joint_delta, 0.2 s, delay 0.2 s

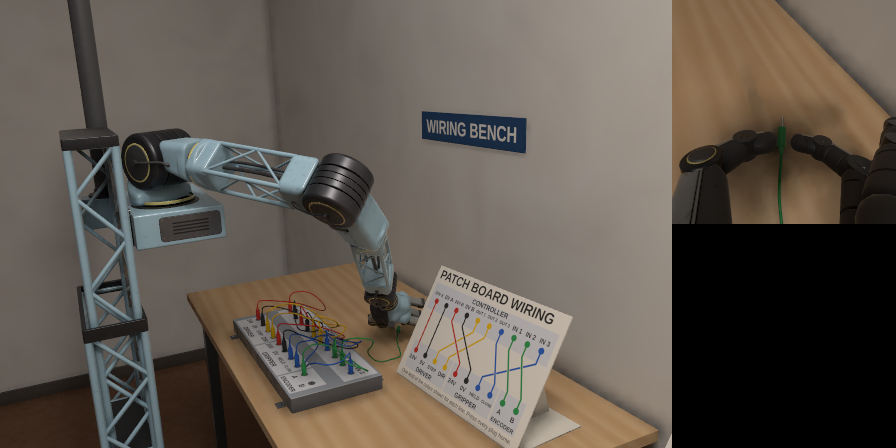R joints 60 92 44 108 -15 -5 -10, 686 -15 32, 49 55 -68, 82 -56 13, 16, tips 0 -21 158, 30 125 157, 0 18 160, -30 125 157. Torso joints 748. Base. Camera -149 -1488 765, 39 89 -24, 91 -41 -5

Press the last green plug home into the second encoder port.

R495511501483494513496501t500499500i500500500m500499500r500500500 B500500500
